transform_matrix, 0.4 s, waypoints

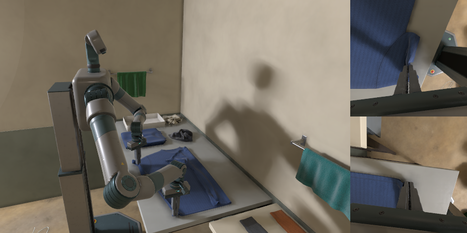R 392 -413 26, -2 0 -100, -100 -6 2, 3. L 271 80 42, 1 0 -100, -86 -52 0, 4. Base. Camera 122 -1285 900, 27 89 -36, 96 -28 2
right matrix: 0.055 -0.998 -0.021 0.392 -0.998 -0.055 0.001 -0.413 -0.002 0.021 -1.000 0.026; gripper: 0.003
left matrix: 0.518 -0.855 0.005 0.271 -0.855 -0.518 -0.004 0.080 0.006 -0.002 -1.000 0.042; gripper: 0.004
base: 0.000 0.000 0.000

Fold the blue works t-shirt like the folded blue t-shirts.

right matrix: 0.056 -0.996 -0.068 0.410 -0.998 -0.055 -0.005 -0.413 0.001 0.068 -0.998 0.036; gripper: 0.000
left matrix: 0.397 -0.918 0.005 0.312 -0.918 -0.397 -0.001 0.081 0.003 -0.004 -1.000 0.079; gripper: 0.003
